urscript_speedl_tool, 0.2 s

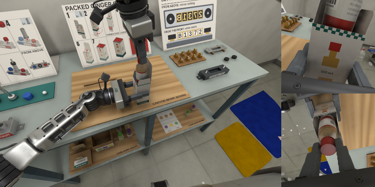R 2 222 327, 15 99 5, -32 0 95, 25. L 10 371 331, 95 0 32, 32 0 -95, 55. Base. Head -9 51. Camera 453, 0 78 63, 100 0 0

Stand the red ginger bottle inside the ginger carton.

speedl(in_tool([0.029, 0.003, 0.181, 0.00, 0.00, 0.00]), a=5) # right
rq_move(255) # right
speedl(in_tool([0.000, 0.000, 0.000, 0.00, 0.00, 0.00]), a=5) # left
rq_move(150) # left
set_base([0.000, 0.000, 0.00])
set_head([0.00, 0.00])
